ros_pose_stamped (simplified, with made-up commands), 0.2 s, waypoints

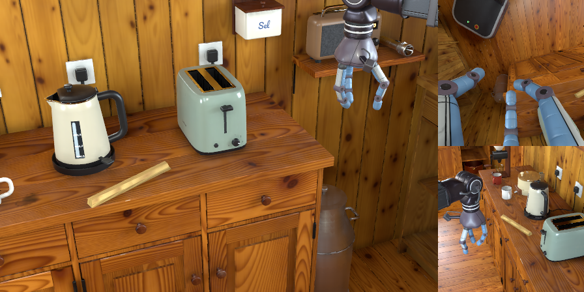R 179 497 310, 0 0 -100, 0 100 0, 40, tips 0 -56 147, 12 7 149, -12 7 149. Camera -1017 245 857, 79 38 -48, 43 -90 -2
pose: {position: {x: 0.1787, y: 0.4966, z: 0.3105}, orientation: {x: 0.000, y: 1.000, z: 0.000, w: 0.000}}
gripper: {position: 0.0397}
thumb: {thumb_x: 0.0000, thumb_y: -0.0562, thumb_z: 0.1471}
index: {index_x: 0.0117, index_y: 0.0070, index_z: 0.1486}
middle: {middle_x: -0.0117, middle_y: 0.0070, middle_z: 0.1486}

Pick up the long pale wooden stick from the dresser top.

pose: {position: {x: 0.1786, y: 0.4979, z: 0.3103}, orientation: {x: 0.000, y: 1.000, z: 0.000, w: 0.000}}
gripper: {position: 0.0319}
thumb: {thumb_x: 0.0000, thumb_y: -0.0559, thumb_z: 0.1469}
index: {index_x: 0.0074, index_y: 0.0048, index_z: 0.1472}
middle: {middle_x: -0.0074, middle_y: 0.0048, middle_z: 0.1472}
